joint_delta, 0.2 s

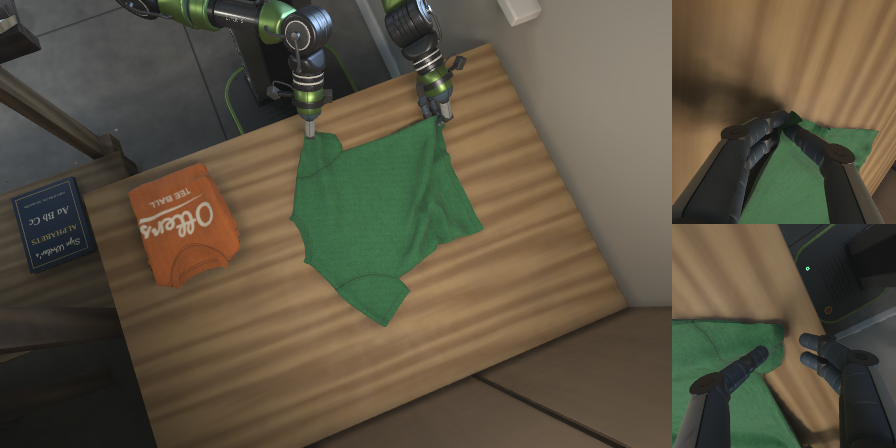R joints -42 -15 116 -37 -86 -112, 352 -63 60, 0 0 -100, -88 47 0, 34, tips 0 -26 146, 12 25 146, -12 25 146. L joints -11 -22 109 -36 -30 -141, 466 204 34, 39 8 -92, 91 12 40, 0, tips 0 6 146, 12 -3 148, -12 -4 147. Torso joints 684. Base. Camera 754 -197 973, -18 8 -98, 44 90 0

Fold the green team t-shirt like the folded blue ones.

R500502490499505507497t500503498i500499500m500498500 Lt500475486i500521489m500520489 B500500500
